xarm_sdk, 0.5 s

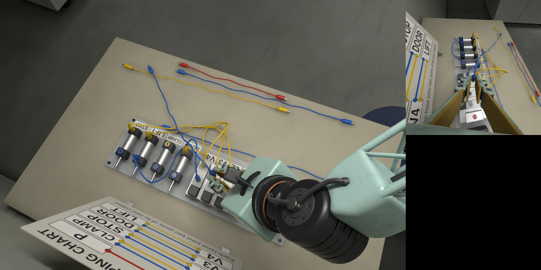R 724 680 175, 53 -16 -83, -24 -97 4, 12. Camera 647 814 839, 22 -31 -92, -90 -42 -8
arm.set_servo_cartesian([723.9, 680.3, 175.3, 177.5, -33.3, -12.6])
arm.set_gripper_position(59)

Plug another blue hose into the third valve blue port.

arm.set_servo_cartesian([725.2, 690.9, 102.8, 180.2, -44.4, -14.7])
arm.set_gripper_position(0)
